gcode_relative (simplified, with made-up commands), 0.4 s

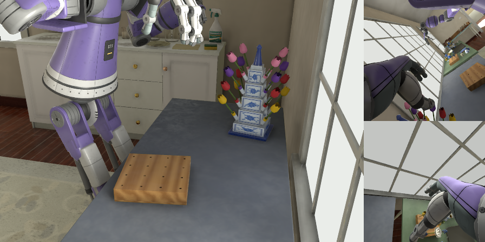R 538 -430 526, 0 0 -100, 97 -26 0, 96, tips 15 -12 123, 21 106 124, 4 106 125, -13 107 122. L 239 316 401, 44 -40 -80, -36 74 -57, 56, tips 15 -12 125, 24 -82 125, 7 -82 125, -10 -40 66. Base. Camera 836 -944 622, -43 81 -40, 88 47 1

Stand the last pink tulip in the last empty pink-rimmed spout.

M2
